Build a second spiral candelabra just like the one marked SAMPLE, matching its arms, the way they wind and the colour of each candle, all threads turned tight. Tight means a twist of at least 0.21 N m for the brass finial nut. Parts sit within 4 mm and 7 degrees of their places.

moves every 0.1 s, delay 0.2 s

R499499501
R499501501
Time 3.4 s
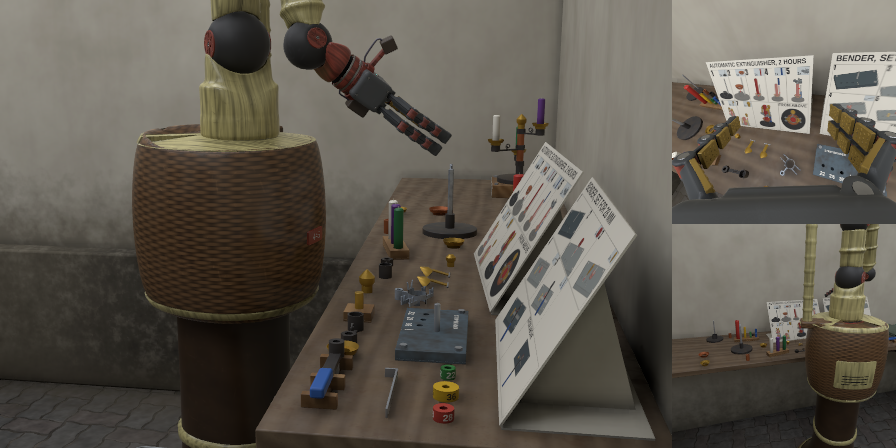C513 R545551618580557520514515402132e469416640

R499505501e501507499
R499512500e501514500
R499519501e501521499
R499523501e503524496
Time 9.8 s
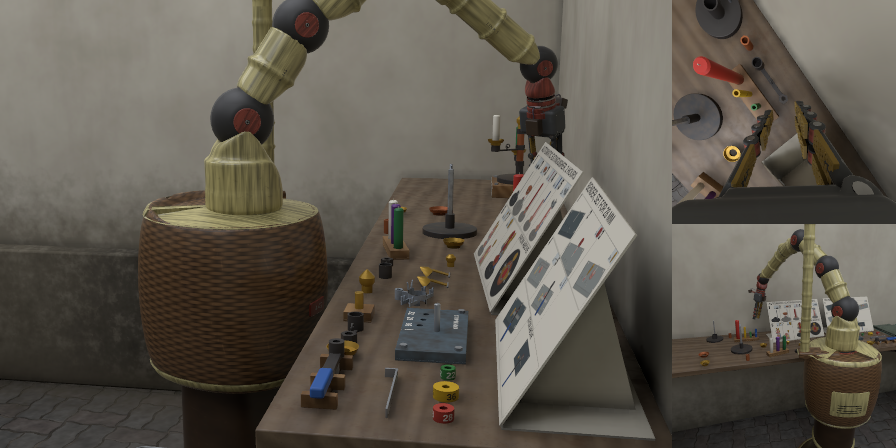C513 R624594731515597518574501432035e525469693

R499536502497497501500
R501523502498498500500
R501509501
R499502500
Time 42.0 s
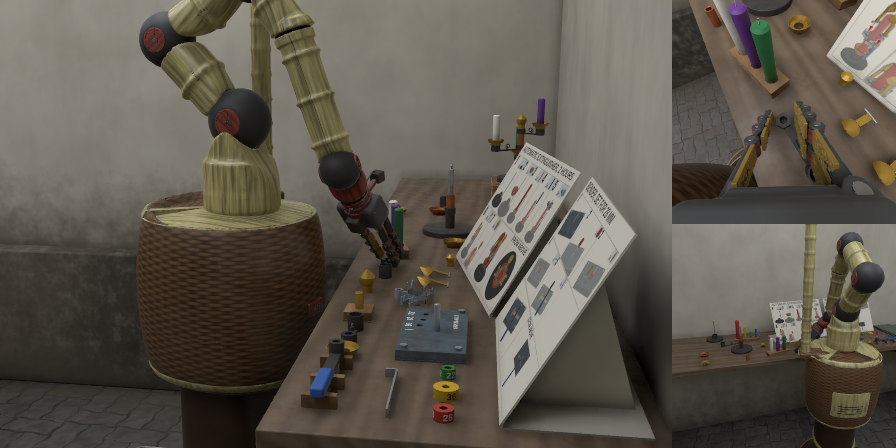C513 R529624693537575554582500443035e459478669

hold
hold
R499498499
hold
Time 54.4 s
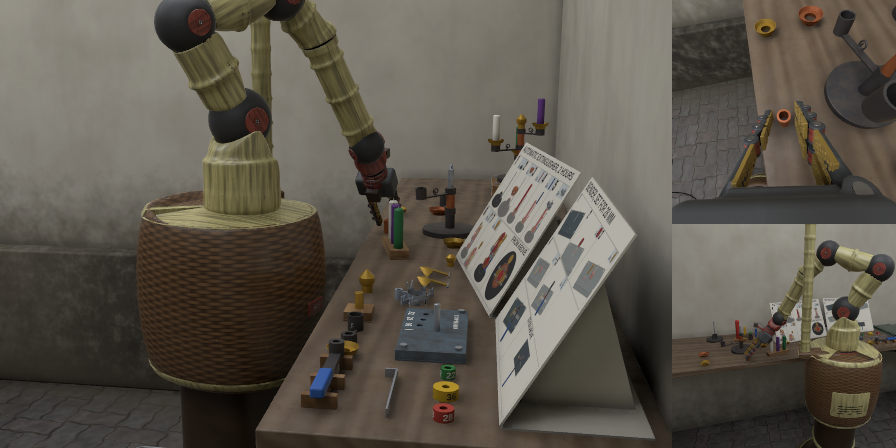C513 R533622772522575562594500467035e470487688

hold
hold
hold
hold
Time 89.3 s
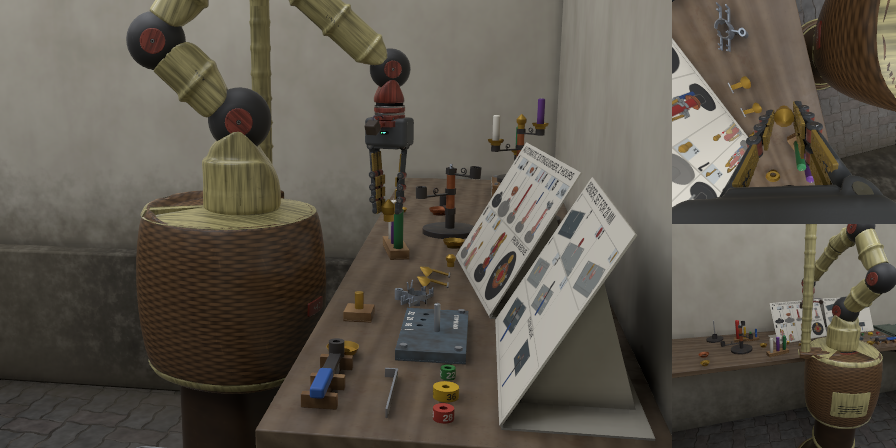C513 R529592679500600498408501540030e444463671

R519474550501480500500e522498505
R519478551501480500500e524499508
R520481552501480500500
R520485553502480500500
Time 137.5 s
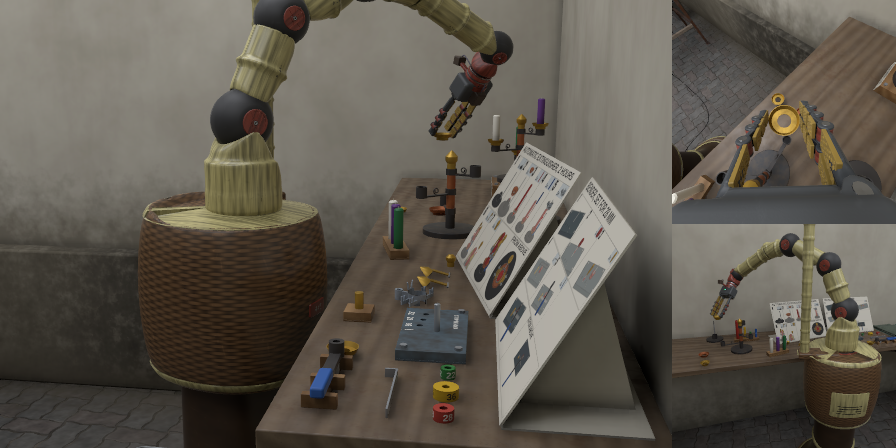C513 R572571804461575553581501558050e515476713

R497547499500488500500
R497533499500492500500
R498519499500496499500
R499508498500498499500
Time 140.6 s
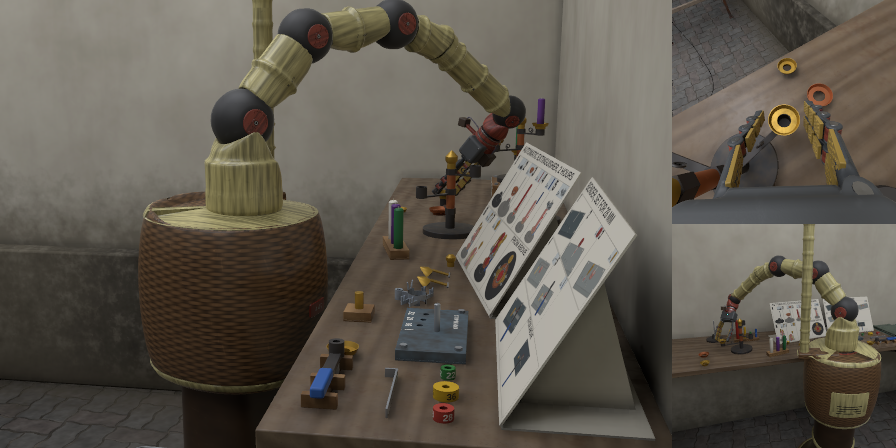C513 R574607801452576543566500575065e530501722

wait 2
R502488497
R504479495
R506470494500501499500
R502470495500503500500
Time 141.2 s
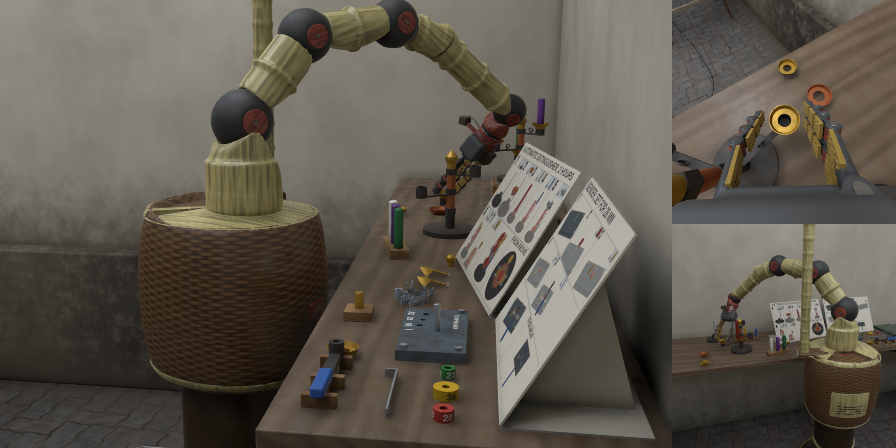C513 R575606800452576543566500575064e530500721

R493475503500506501500
R483483511501508501500
R473486520501511501500
R468485524501513501500
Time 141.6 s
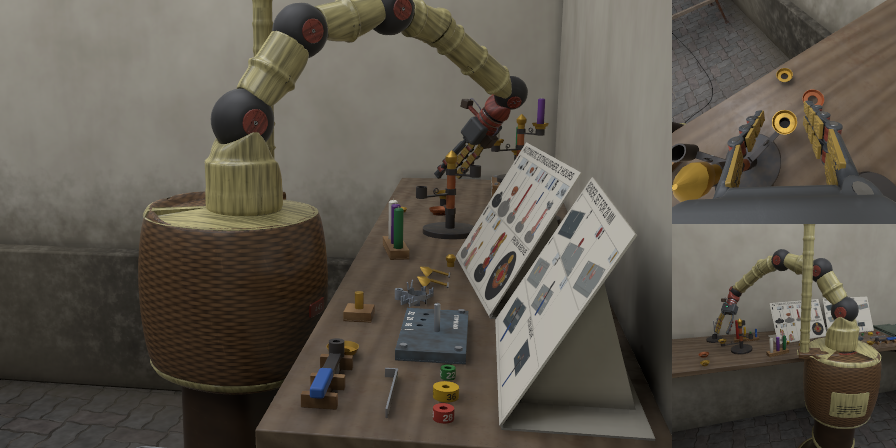C513 R575594800454576546571500571064e527493718

R470488522501512501500
R475493518502511501500
R478505516502511501500
R477517517502511501500
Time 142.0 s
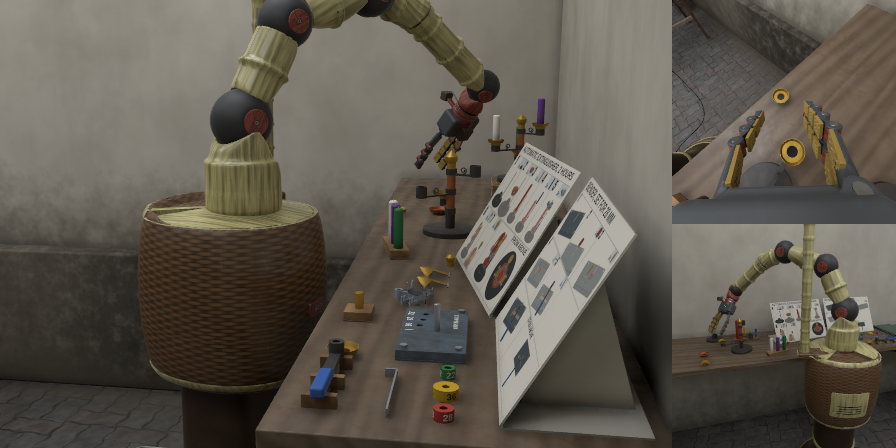C513 R563590809462575555582499558064e517484718

R474526520502513501500
R471531522502516501500
R472532521502516501500
R476529517502514500500
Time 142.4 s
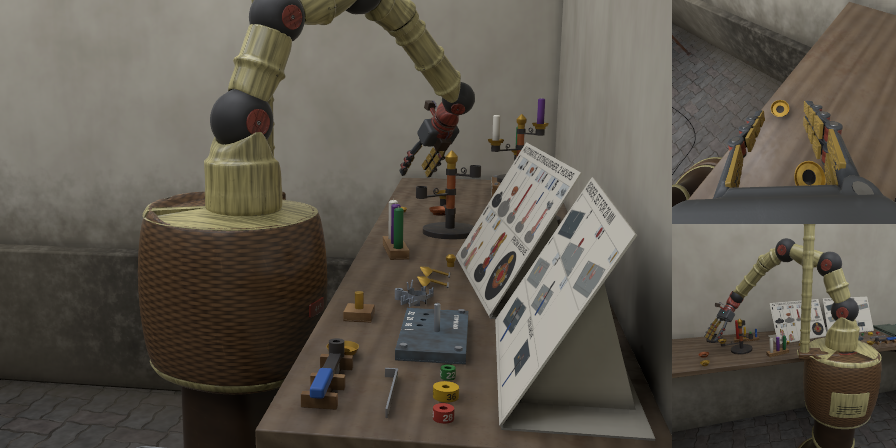C513 R555596816469572562589500545064e511482720

R485523512502510500500
R493517507501506500500
R498509503
hold
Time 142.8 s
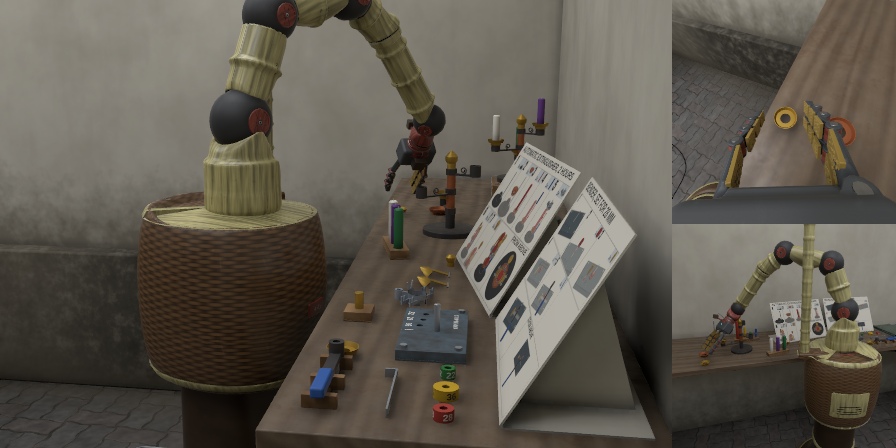C513 R546609824481571568596500527064e506486724

hold
hold
R497506505
R496514511
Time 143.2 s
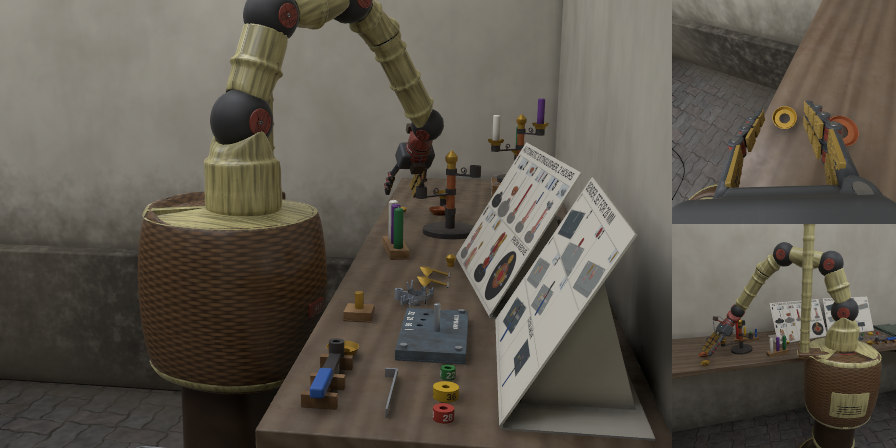C513 R546612825482570569597500525064e506487725

R495521513500501500500
R496521511
R497518506
R498513503
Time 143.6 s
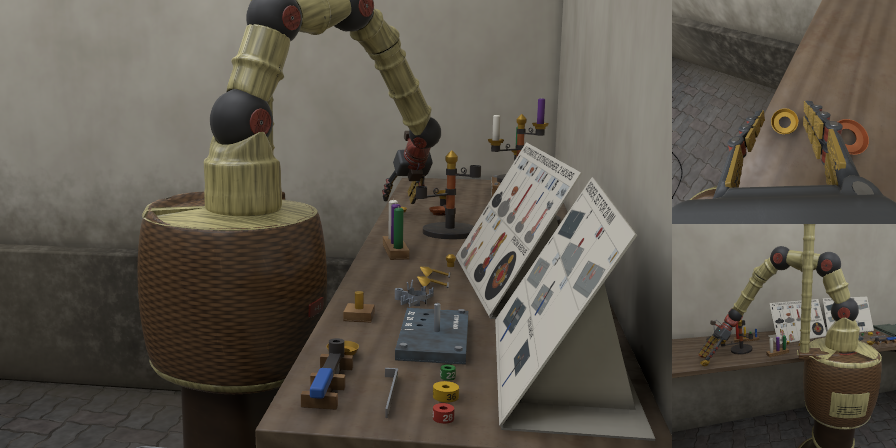C513 R545618829483571569597500524064e507491729

R498507501
hold
hold
R499498499500500499460
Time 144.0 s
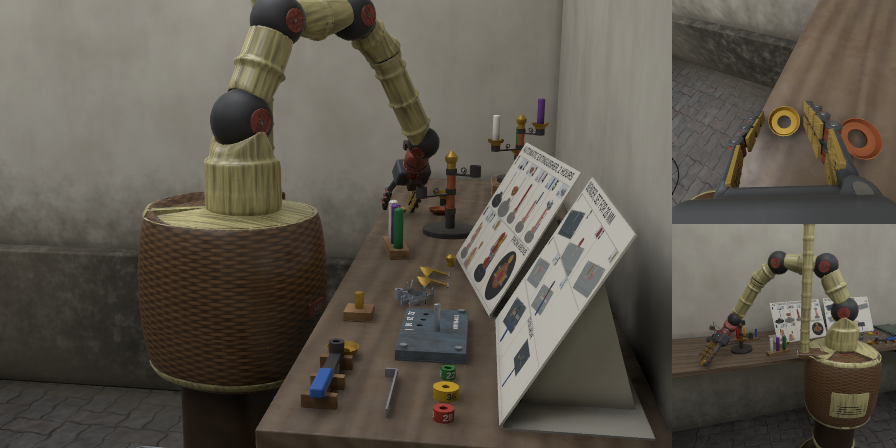C513 R544624831483570569597500524064e508496731

R499498499500500500460
R499498500500500500460
hold
R498498499500500500460
R498498499500500500460
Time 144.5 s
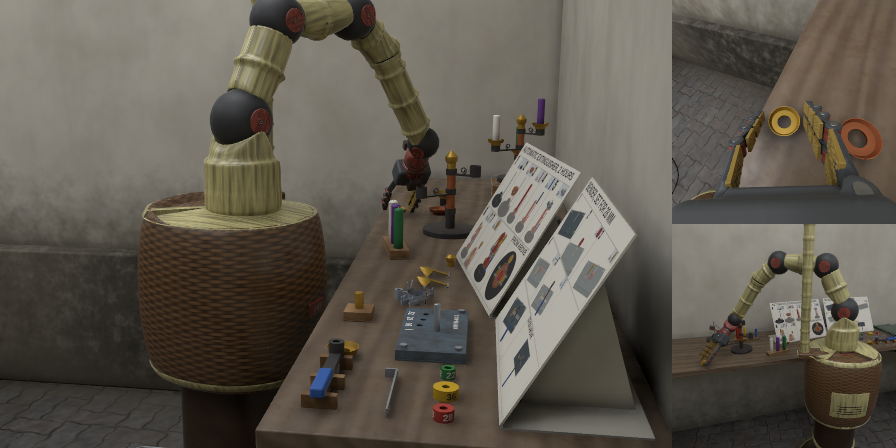C513 R544624831483570569597500524062e508497732

R499498499500500500490
R499498500500500499490
R499498499500500499490
hold
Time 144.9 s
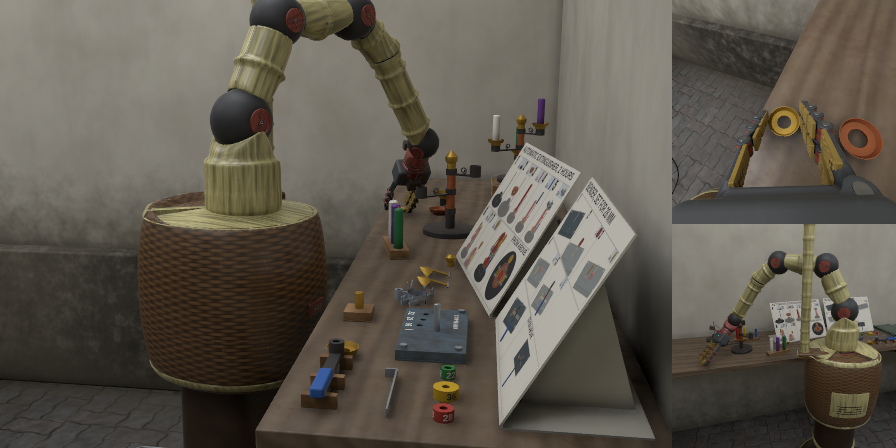C513 R544624831483571569597500524050e508496732

hold
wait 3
R498488499
R499476498500501500500
R501464490500504500500
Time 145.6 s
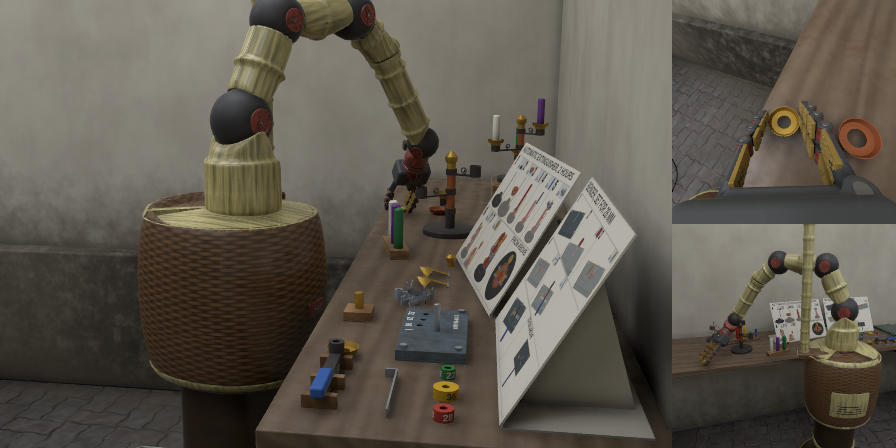C513 R544624830483571569597499524050e508496731

R501458481500508500500
R502454475500510500500
R503452473500511500500
R504453472500511500500
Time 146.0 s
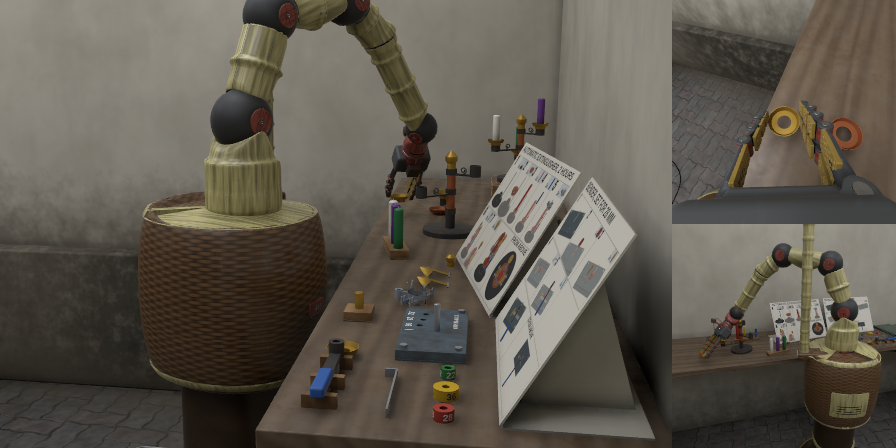C513 R545614828486571570598499520050e503486726

R504453471500511501500
R504455469499511501500
R504456467499511500500
R505458464499511500500
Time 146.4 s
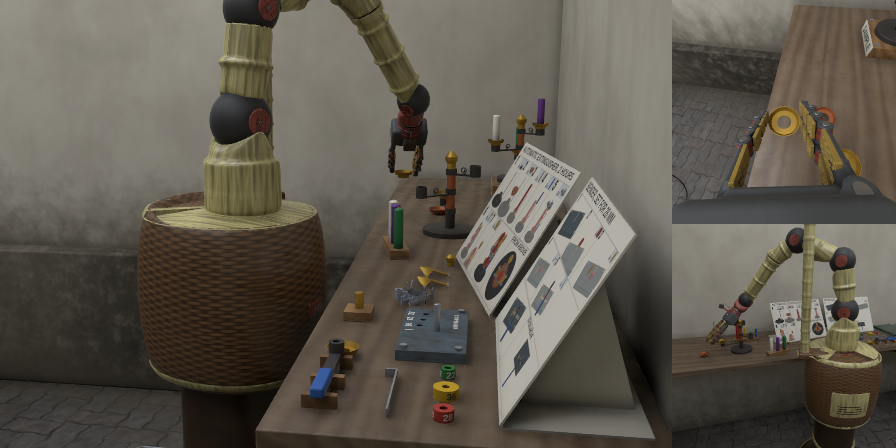C513 R547592815499570572600499502050e493471713

R505461461499512500500
R506467457500512500500
R506474453500511500500
R506484449499511501500
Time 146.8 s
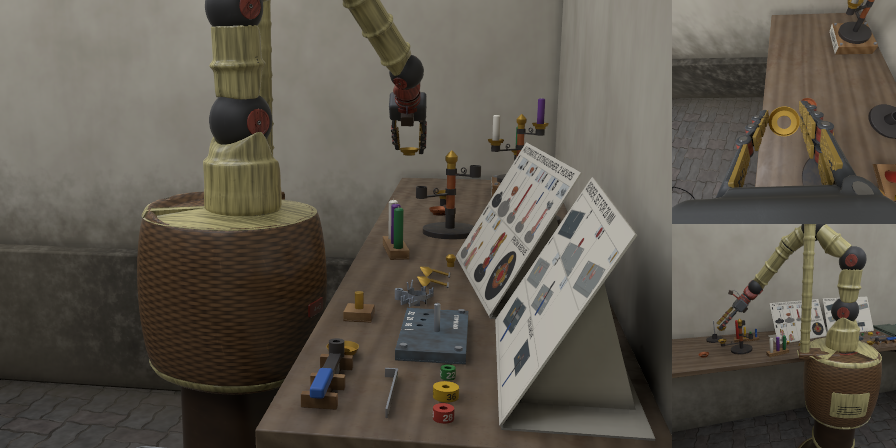C513 R549575800511570570599500485050e482458699

R507494447499512500500
R507506448499512500500
R506516452499511500500
R504526465499510500500
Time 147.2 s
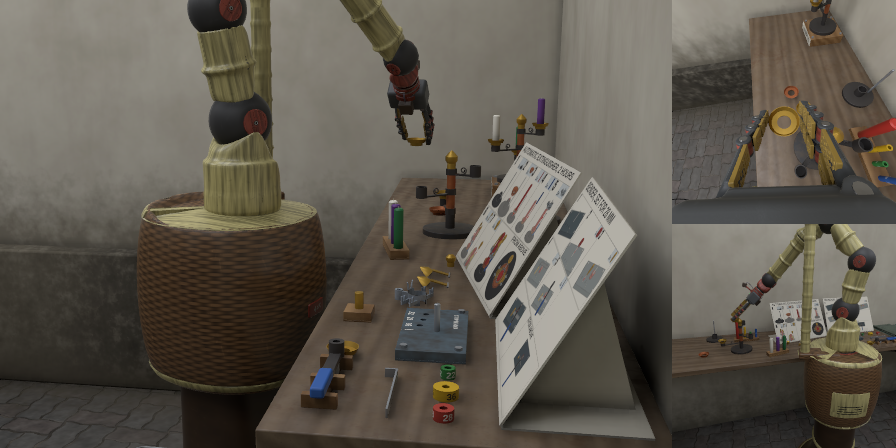C513 R552568780522570568595500469050e472453686

R502532479499510500500
R501527490499507500500
R499517496
R499508499500502500500
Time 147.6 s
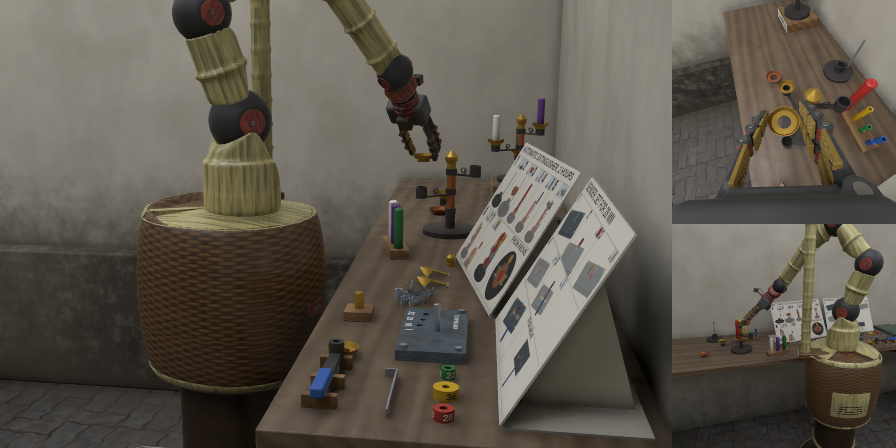C513 R555578765532570564590500456050e469457682

R498505499
R498502499
hold
R499499500
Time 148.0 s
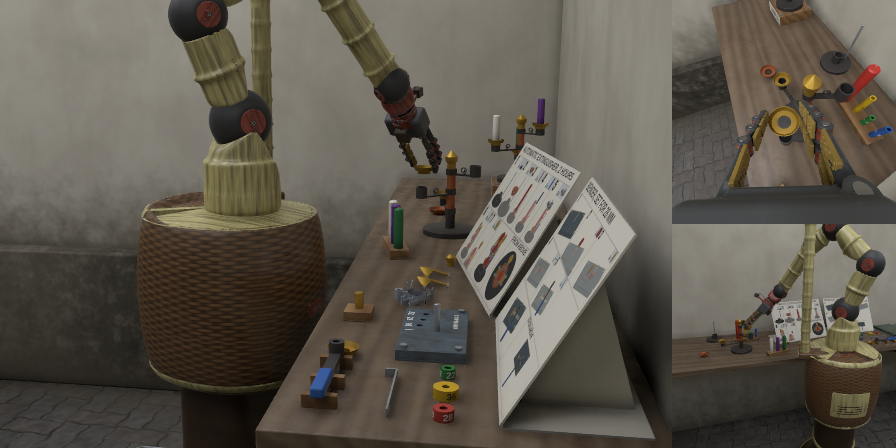C513 R555584764534571562588500452050e469460683

R499499500
hold
hold
R496503494
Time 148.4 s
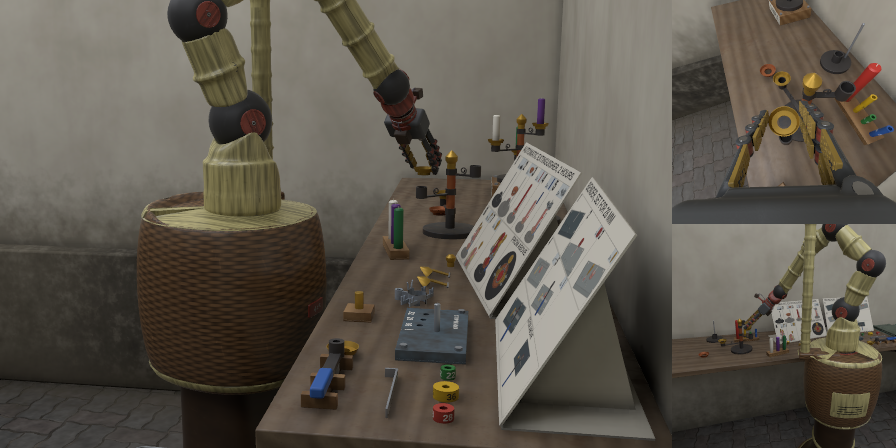C513 R555584764534571562588500452050e470460683

R494508490
R494511489
R495509492
R497508495499500500500
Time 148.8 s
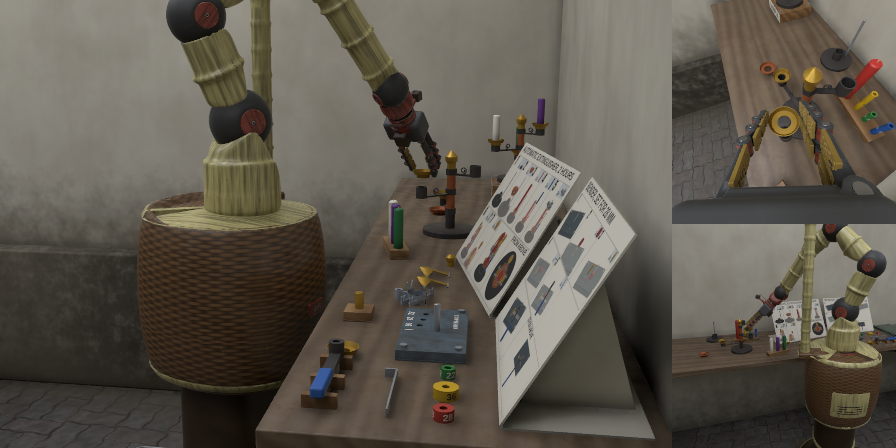C513 R554586763534571562588500452050e469462682

R498506498
R498506500
R498507500
R498506499
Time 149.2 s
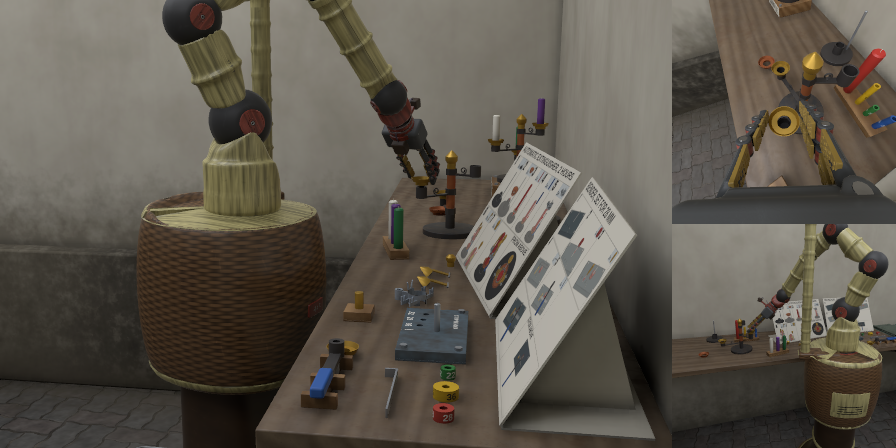C513 R553590760534571562588500452050e469464682

R499504499
hold
hold
hold
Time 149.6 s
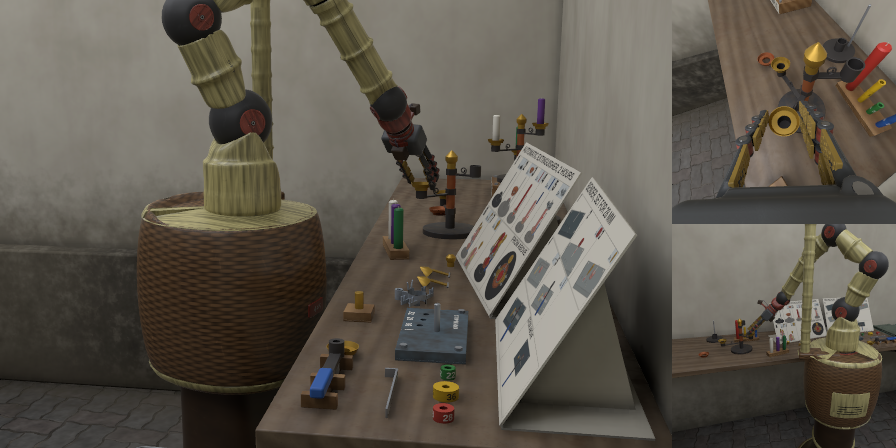C513 R553594760534571562588500452050e470466683

R498500499500500500515
hold
hold
hold
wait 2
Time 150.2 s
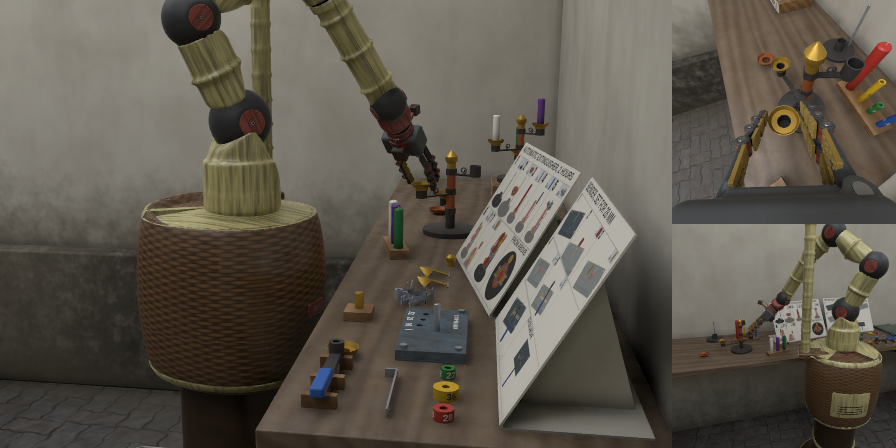C513 R553594760534571562588500452053e470466683

hold
hold
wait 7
R496488496
R494478491
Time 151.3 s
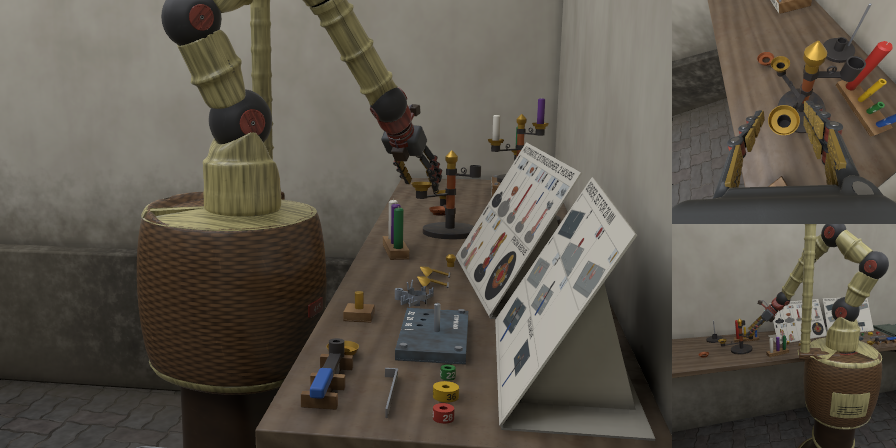C513 R553594760534571562588500452065e470466683

R492472482500503500500
R490475474499507500500
R488485463498512501500
R487497454497516502500
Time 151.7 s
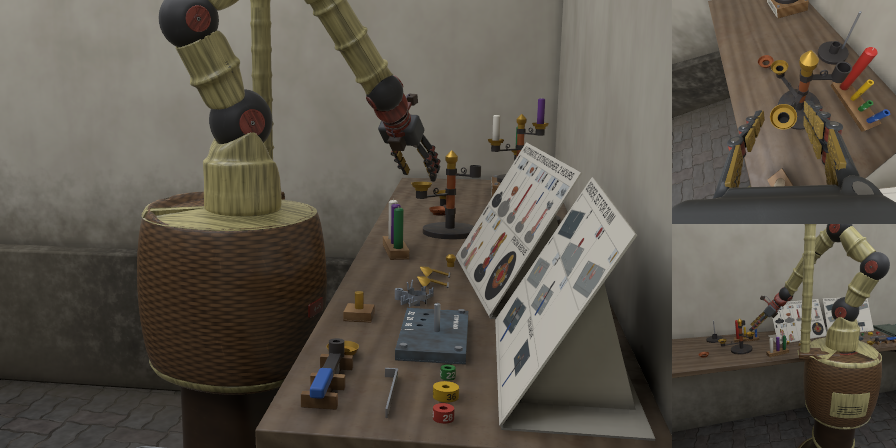C513 R551586755536571561587500450065e465461680

R486504448497519502500
R487505447497520502500
R486506447497520503500
R487507447497520503500
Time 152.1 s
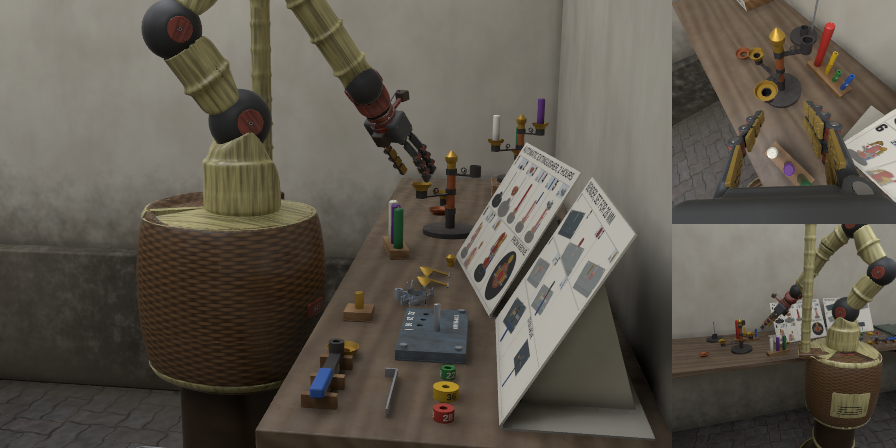C513 R546585736547573549573499431065e451458672

R487507447498519502500
R486506446499520501500
R486506445499520501500
R486506445499520501500
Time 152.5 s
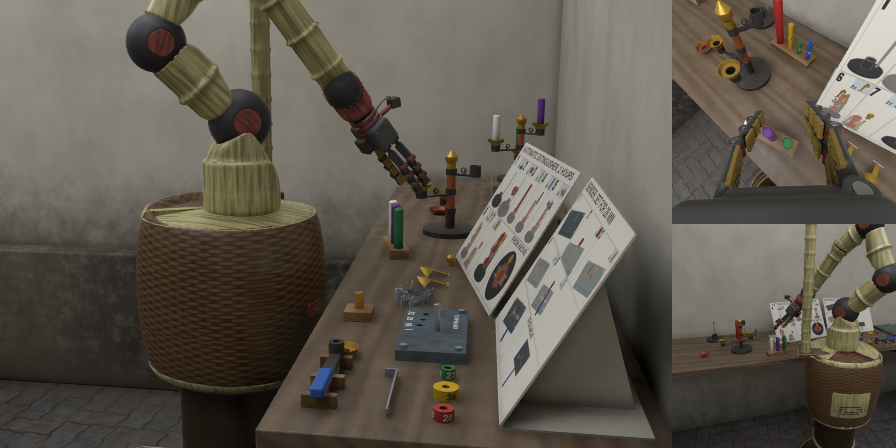C513 R542588718555576536555500416065e437460666

R486506446499521500500
R486506446499521500500
R486505448499520500500
R487506450499519501500e481505512
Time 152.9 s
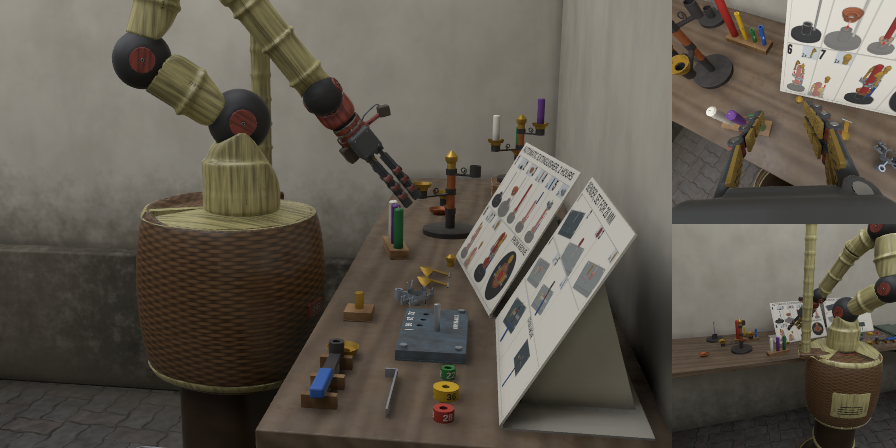C513 R536591693563576517526501403065e422464665

R489505452499519500500e486504513
R489504453499520500500e489504513
R488505449499523500500e492504515
R487505449499522500500e497503517
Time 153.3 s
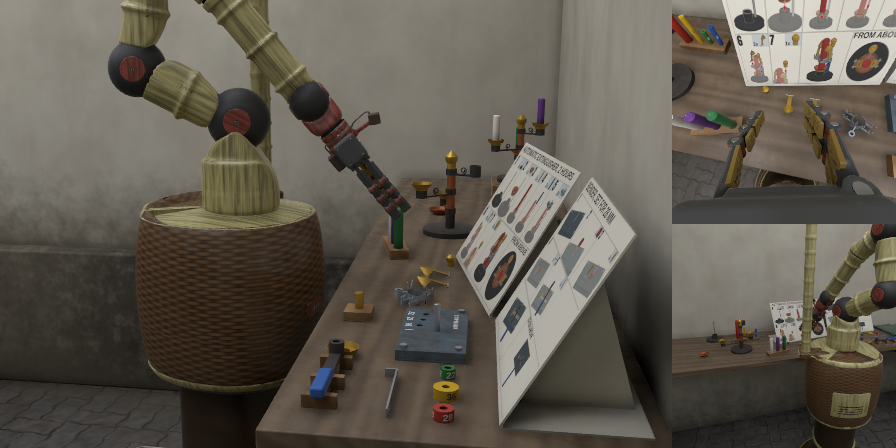C513 R531593675564577502503500400065e413467670

R488505453499520500500e504501516
R489505453499521500500
R489505453499521500500
R488505453499521501500
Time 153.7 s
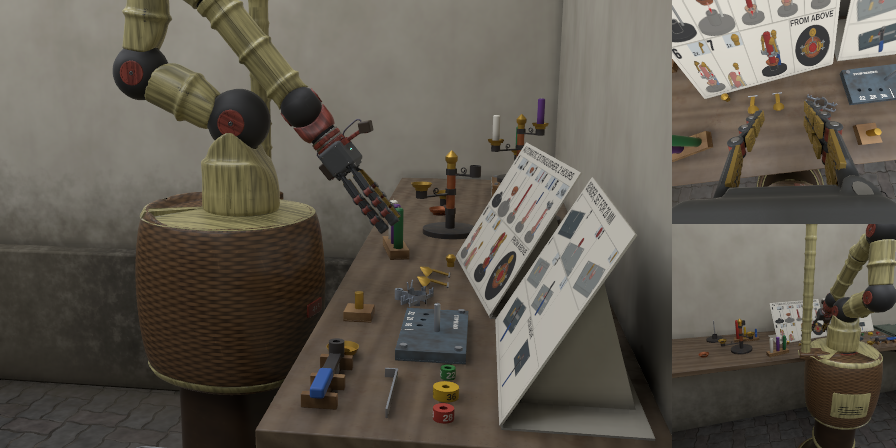C513 R526596654562576483472501404065e411469678

R487505453499520501500
R487506454499520501500
R488505453499521500500
R487505453499521500500
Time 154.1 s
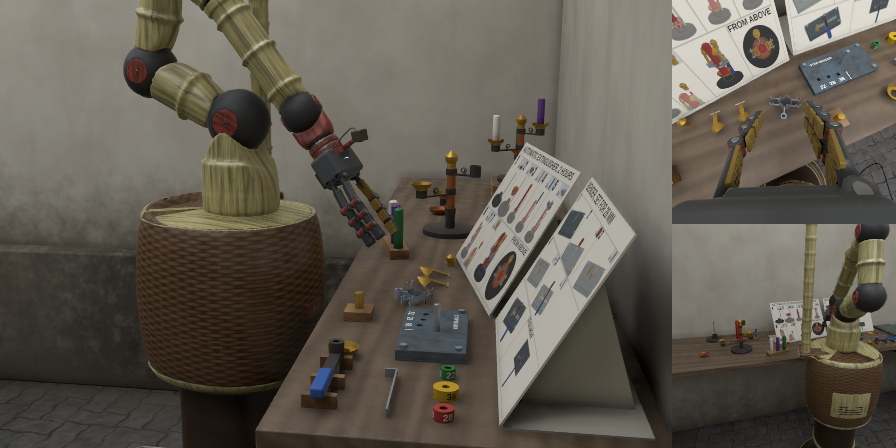C513 R522598635554577466447500415065e417470684

R487505454499520500500
R487505454499520500500
R487505454499521500500
R487505454499521500500
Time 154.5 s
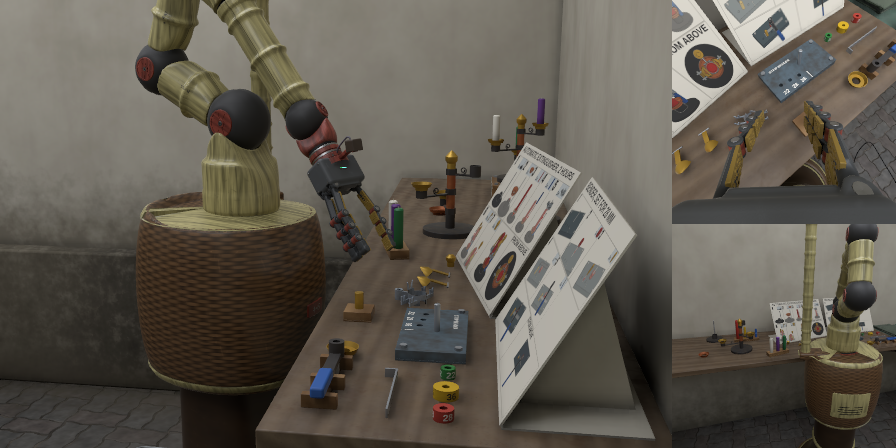C513 R517601617543577452426500433065e426471687

R487504454498520500500
R486504454498520500500
R486505455499520500500
R486505455499521500500
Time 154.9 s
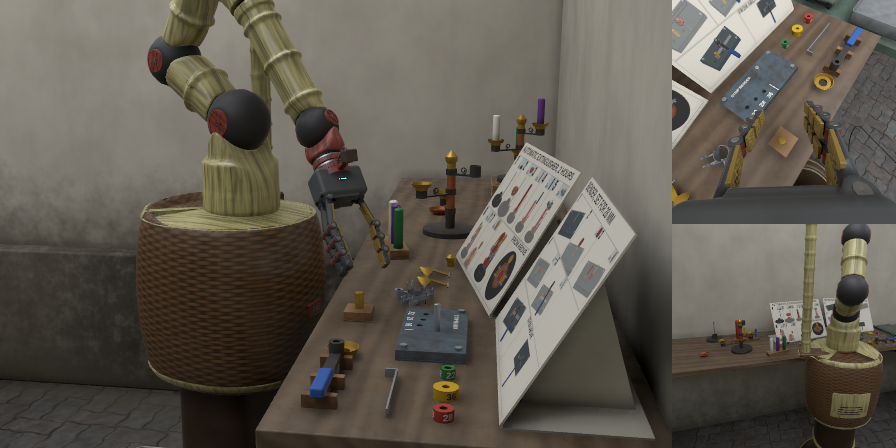C513 R512603598528576442410500457065e438472682

R487505455499521501500
R487505456499520501500
R487505459499518500500
R488506464498517500500e526506471
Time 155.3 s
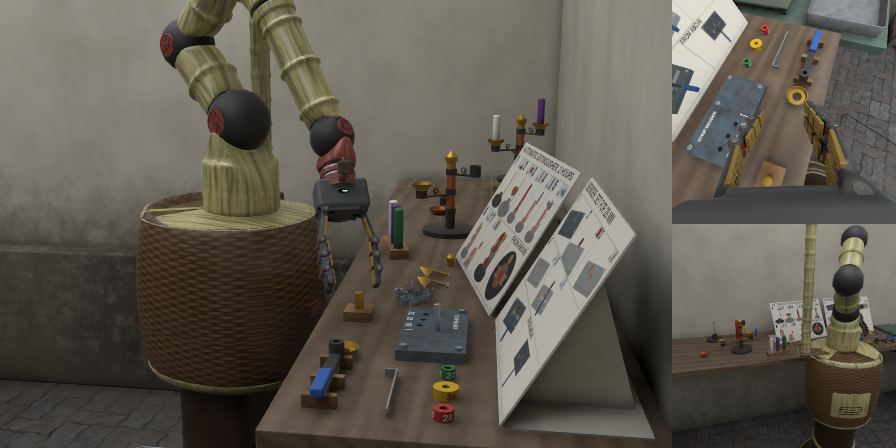C513 R507606579510576436401499484065e451473672

R492508475498512500500e522506474
R496511486499507500500e518507480
R498508494e510506489
R499502499499501500500
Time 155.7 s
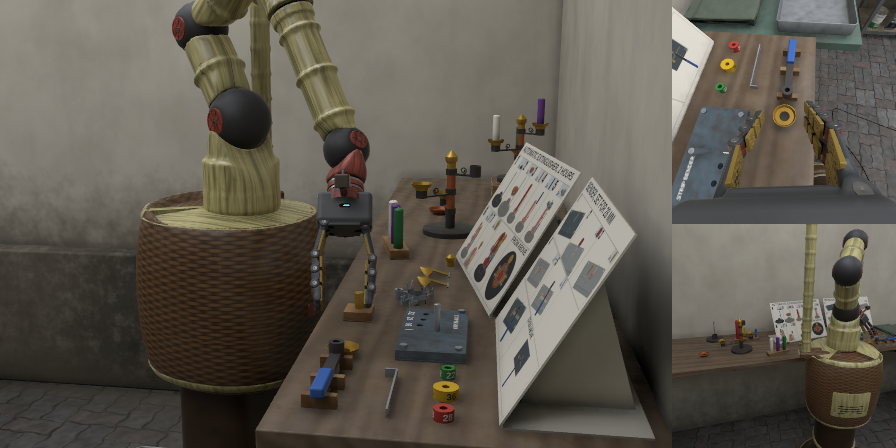C513 R504609566497576435400499504065e462475660

hold
hold
R499499500
hold
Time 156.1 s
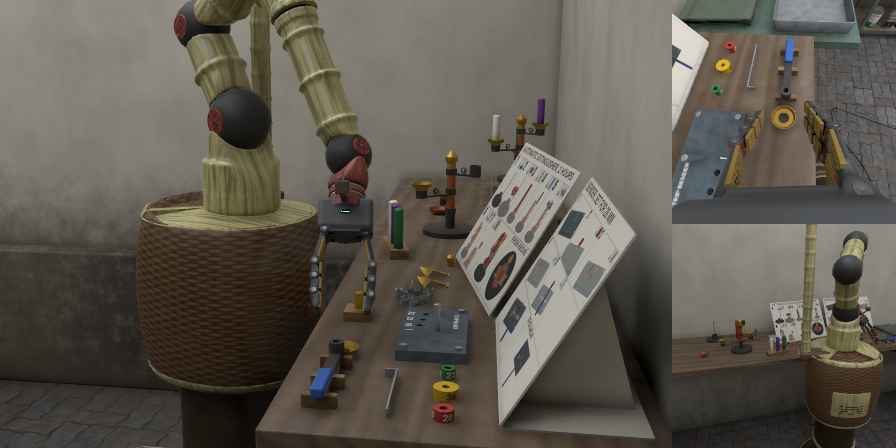C513 R504611565496575434400499506065e464476657

hold
R500500500
hold
hold
R499498501
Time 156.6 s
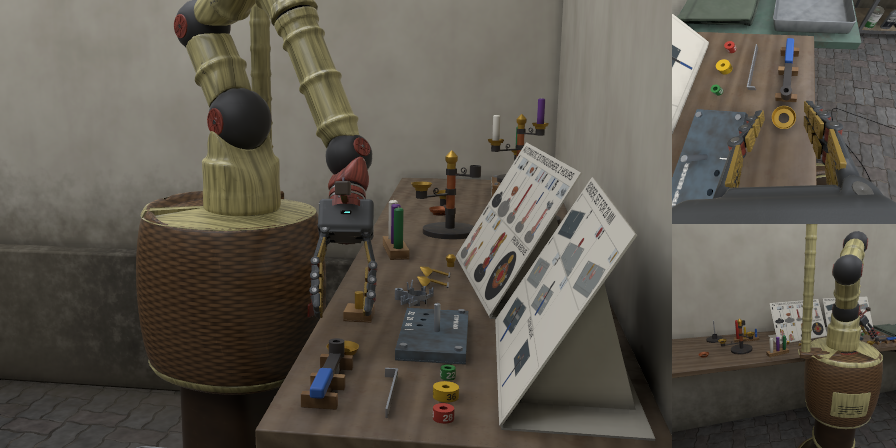C513 R504611565496575434400499506065e464476657

hold
R499503498
R499511493e510506488
R498518490e515509481
R499521489e515510479
R499520491500500499500e513511481
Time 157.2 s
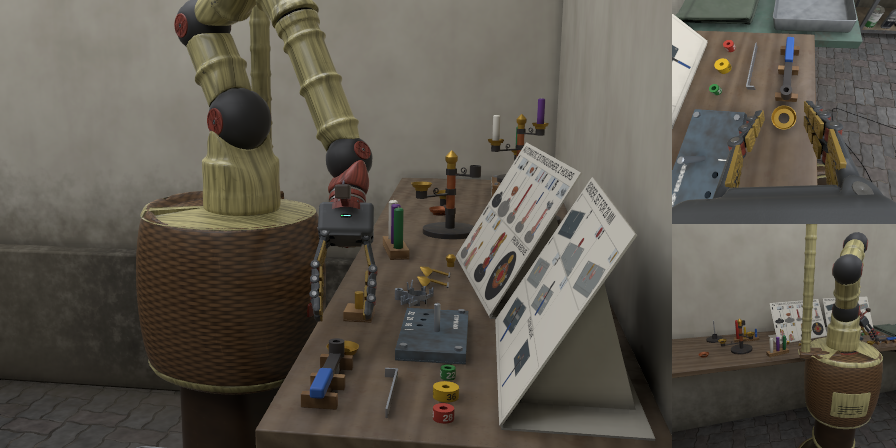C513 R504614564496575434400499506065e466478655

R498517495e512510484
R498511498e509506489
hold
hold
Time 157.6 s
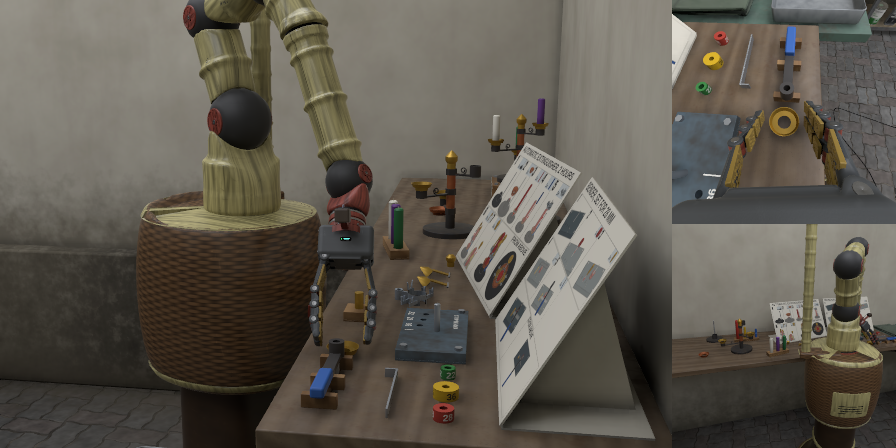C513 R504622560496575434400500506065e471481647

R500498501500500500500
R500499501500500500460
R500499500500500500460
R499499500500500500460
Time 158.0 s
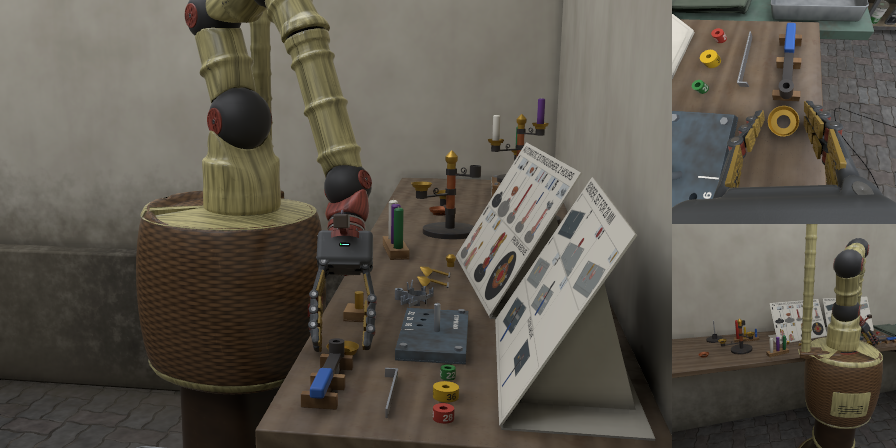C513 R503624560496575434400500506065e472482646

hold
R499498501
R499498501500500500460
R499498501500500500460
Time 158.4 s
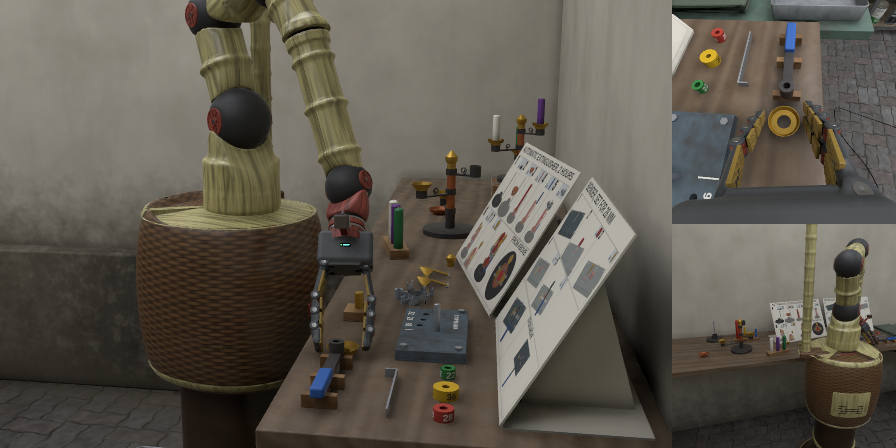C513 R504624559496575434400500506059e472482646

R499499501500500500490
R500499501500500500490
R500498500500500500490
hold
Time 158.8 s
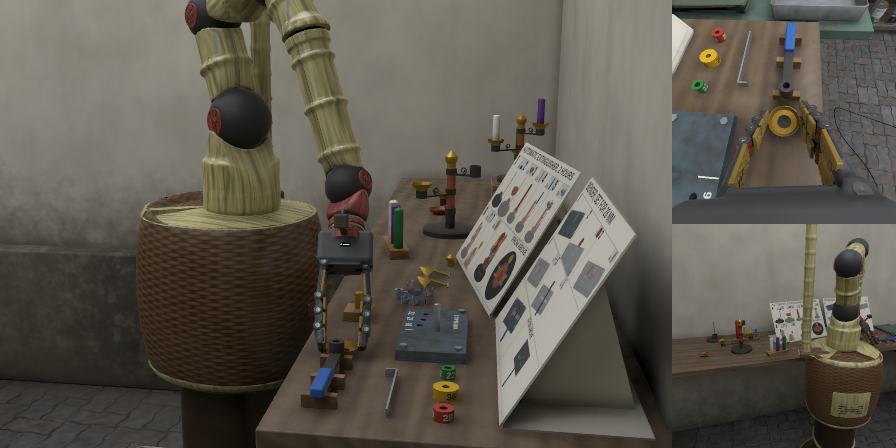C513 R503624560496575434400500506050e472482646

hold
R499499501
hold
hold
hold
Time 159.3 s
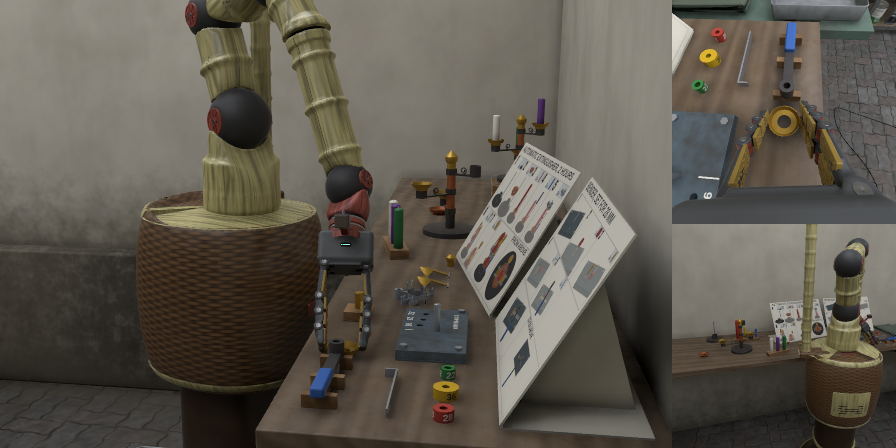C513 R504624560496575434400500506050e472482646

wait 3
R499498501
hold
R499498501
hold
hold
R499488502
R501478505500499500500
R506472515500496500500
R511474527500493500500
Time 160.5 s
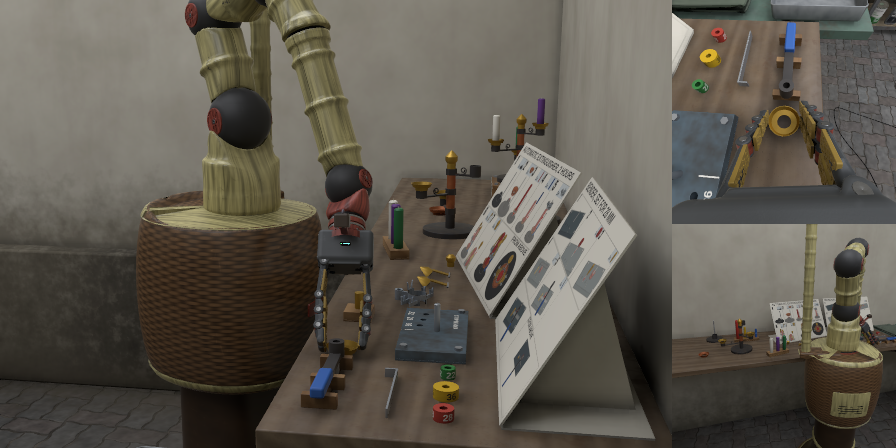C513 R503623560496575434400500506050e472481647

R516474538500491500500
R519474544500490500500
R520474547500489500500
R520474547501488500500
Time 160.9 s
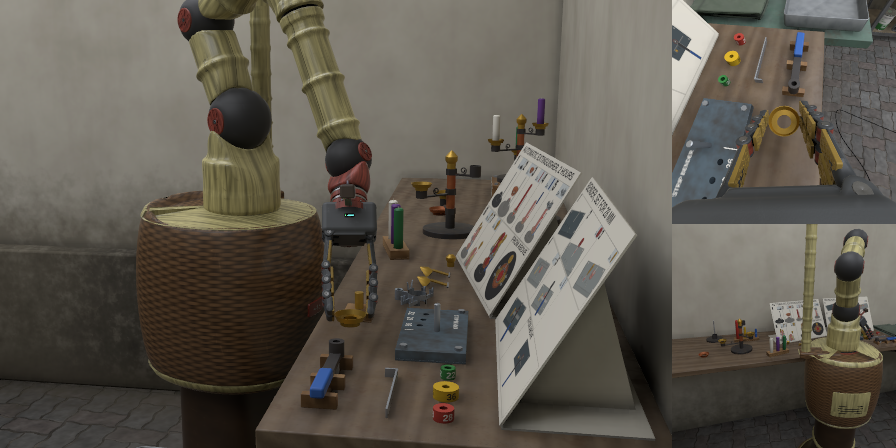C513 R508612570502575434400500497050e467472656

R520474547501488500500
R520474546501488500500
R520474546501489500500
R520474546501489500500
